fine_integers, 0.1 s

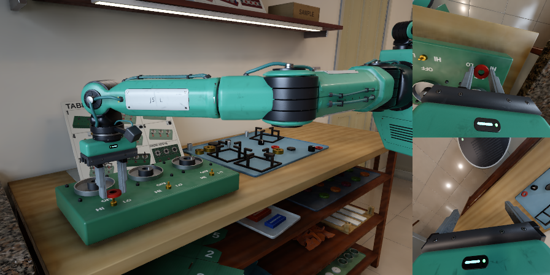R 341 -197 295, 0 0 -100, 28 96 0, 110. L 135 936 101, -1 -1 -100, -33 94 -1, 35. Base. Camera -522 961 381, 91 -35 -24, -36 -93 0
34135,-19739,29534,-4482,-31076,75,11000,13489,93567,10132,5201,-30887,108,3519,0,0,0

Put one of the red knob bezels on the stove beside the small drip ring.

34131,-19752,29533,-4482,-31077,58,11000,13450,93603,9693,5202,-30889,104,0,6,-5,-4
